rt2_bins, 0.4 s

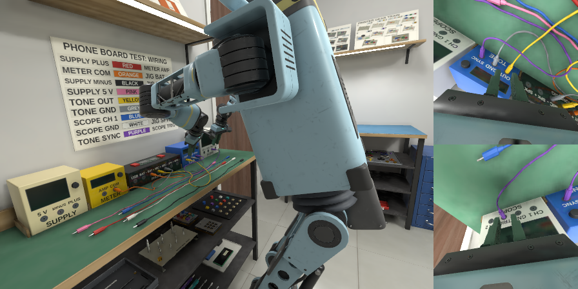R 526 -344 887, 39 -5 -92, 13 99 0, 23. L 526 -117 886, 47 -19 -86, -16 94 -30, 23. Base. Camera -157 659 1143, 54 -81 -22, -84 -54 -6

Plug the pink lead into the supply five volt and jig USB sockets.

0 117 148 129 128 126 84 202 119 207 128 138 131 177 202 128 128 128
